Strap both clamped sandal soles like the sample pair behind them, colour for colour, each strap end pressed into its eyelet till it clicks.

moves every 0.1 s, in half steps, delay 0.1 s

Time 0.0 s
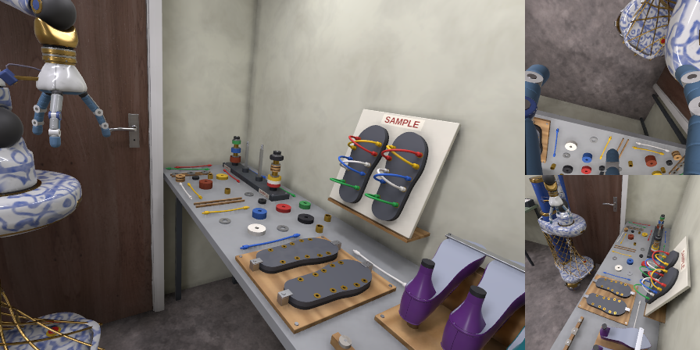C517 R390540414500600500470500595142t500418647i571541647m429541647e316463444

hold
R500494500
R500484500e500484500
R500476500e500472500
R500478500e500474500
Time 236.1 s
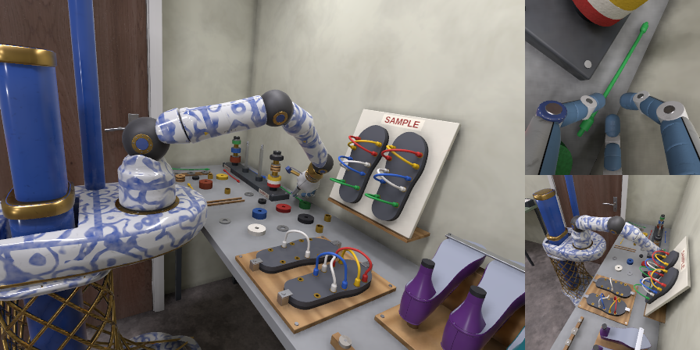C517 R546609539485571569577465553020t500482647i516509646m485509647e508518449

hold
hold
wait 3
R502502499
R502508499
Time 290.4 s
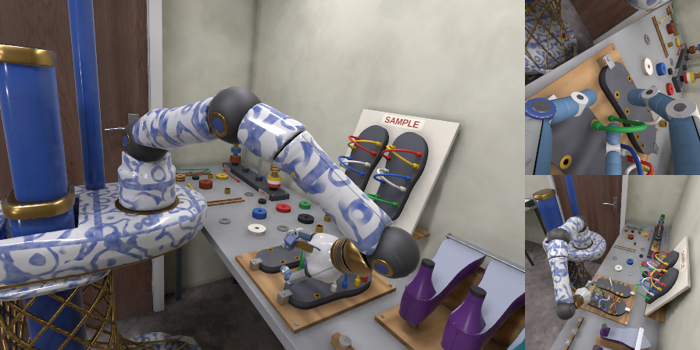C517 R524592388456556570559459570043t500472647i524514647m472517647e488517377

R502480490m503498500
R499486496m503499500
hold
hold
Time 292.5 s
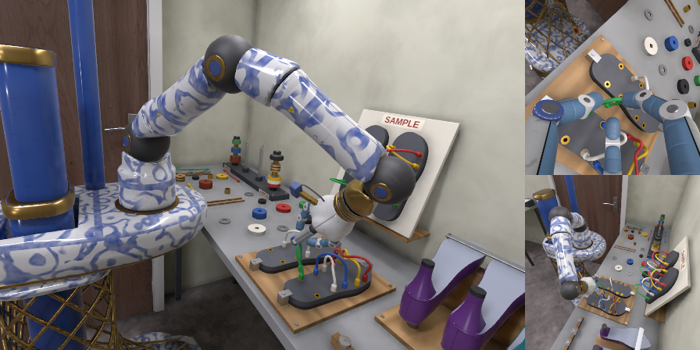C517 R527580394466575556574484565025t500480646i517510646m482511646e483495388

R503494526462534500500t500498501i502501501m499500501
R503496526462536498500m499500501
R503496523463536496500
R502498522464536494500
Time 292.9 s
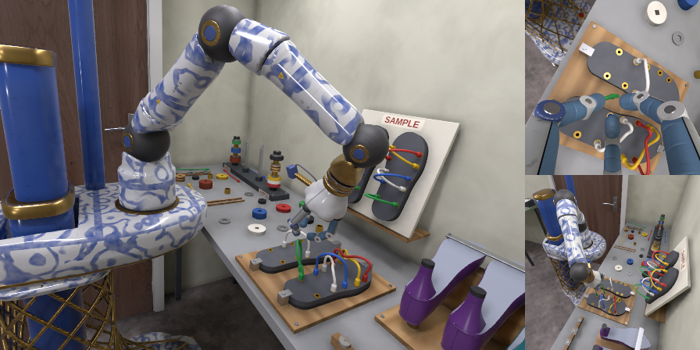C517 R528579399478589540588501547021t500481646i516509646m483510646e478482400

R502502519465538492500
R502502519468540490500
R501504517470540488500
R500508516470540486500
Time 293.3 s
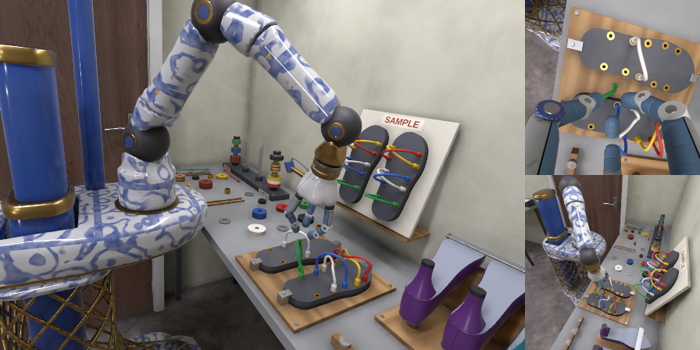C517 R529580403491597522598505521023t500480647i517510646m483510646e472473411

R501512514472540484500
R501518514475538485500
R500534513481528490500
R500552510488516492500
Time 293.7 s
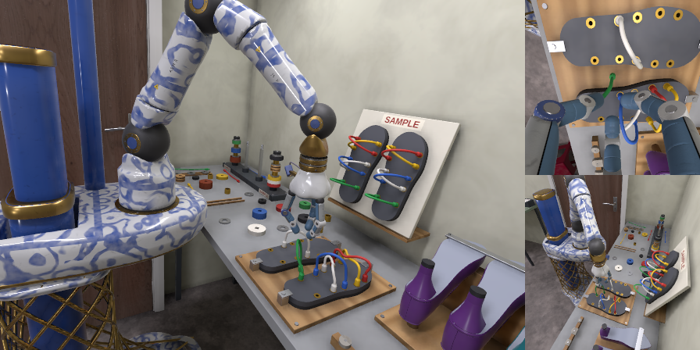C517 R530582405505600502600496492023t500480647i517510646m483510646e467468421

R501560507
R500554503499502498500
R500532500
hold
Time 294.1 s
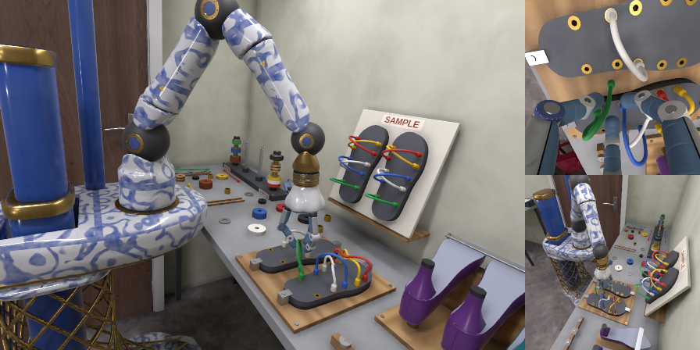C517 R530593406508600496599492485023t500480647i517510646m483510646e472471422

hold
hold
R502514499
R500528497
